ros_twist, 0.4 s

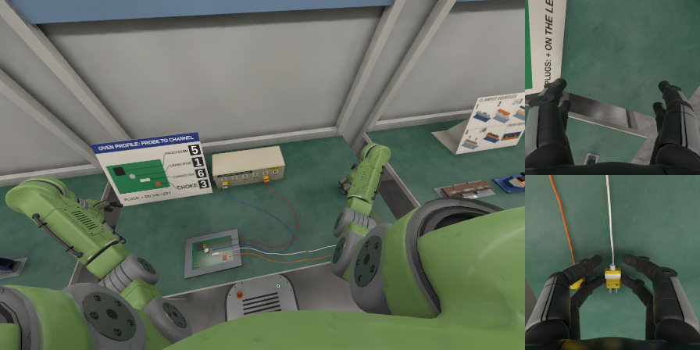R 457 -512 18, 0 0 -100, -1 100 0, 28, tips 19 -22 147, 18 22 147, -18 21 147, -18 -22 146. L 419 476 136, 5 -3 -100, -96 -27 -4, 126, tips 18 74 147, 18 -74 147, -18 -74 147, -18 74 147. Base. Head -11 55. Camera 104 -14 766, 56 -11 -82, -18 -98 0

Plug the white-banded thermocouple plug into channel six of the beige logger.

right_twist: {linear: {x: 0.000, y: 0.000, z: -0.004}, angular: {x: 0.00, y: 0.00, z: 0.00}}
right_gripper: {position: 0.013}
right_thumb: {thumb_x: 0.000, thumb_y: 0.017, thumb_z: 0.000}
right_index: {index_x: 0.000, index_y: -0.015, index_z: 0.000}
right_middle: {middle_x: 0.000, middle_y: -0.006, middle_z: -0.001}
right_ring: {ring_x: 0.000, ring_y: 0.006, ring_z: 0.000}
left_twist: {linear: {x: 0.000, y: 0.000, z: 0.000}, angular: {x: 0.00, y: 0.00, z: 0.00}}
left_gripper: {position: 0.126}
left_thumb: {thumb_x: 0.000, thumb_y: 0.000, thumb_z: 0.000}
left_index: {index_x: 0.000, index_y: 0.000, index_z: 0.000}
left_middle: {middle_x: 0.000, middle_y: 0.000, middle_z: 0.000}
left_ring: {ring_x: 0.000, ring_y: 0.000, ring_z: 0.000}
cmd_vel: {linear: {x: 0.000, y: 0.000}, angular: {z: 0.000}}
head: {pan: 0.00, tilt: 0.00}
